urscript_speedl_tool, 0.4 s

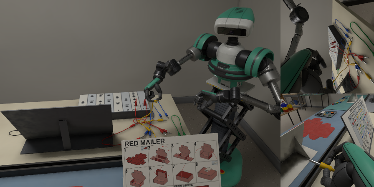R 80 654 1102, 23 74 -63, -94 -1 -35, 1, tips 18 35 107, 19 57 109, 6 45 63, -10 43 56, -22 42 51. L 303 708 1145, -83 51 -20, 23 0 -97, 18, tips 17 -24 107, 17 -70 108, 6 -44 74, -10 -40 66, -21 -39 59. Base. Camera 924, 0 48 88, 100 0 0

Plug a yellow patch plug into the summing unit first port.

speedl(in_tool([0.011, -0.031, -0.062, 0.15, -0.55, -0.40]), a=5) # right
rq_move(255) # right
set_thumb([-0.005, -0.022, 0.015]) # right
set_index([-0.006, 0.020, 0.015]) # right
set_middle([0.000, 0.000, -0.003]) # right
set_ring([0.000, 0.000, 0.000]) # right
set_little([0.000, 0.000, 0.000]) # right
speedl(in_tool([0.000, 0.000, 0.000, 0.00, 0.00, 0.00]), a=5) # left
rq_move(208) # left
set_thumb([0.000, 0.000, 0.000]) # left
set_index([0.000, 0.000, 0.000]) # left
set_middle([0.000, 0.000, 0.000]) # left
set_ring([0.000, 0.000, 0.000]) # left
set_little([0.000, 0.000, 0.000]) # left
set_base([0.000, 0.000, 0.000])
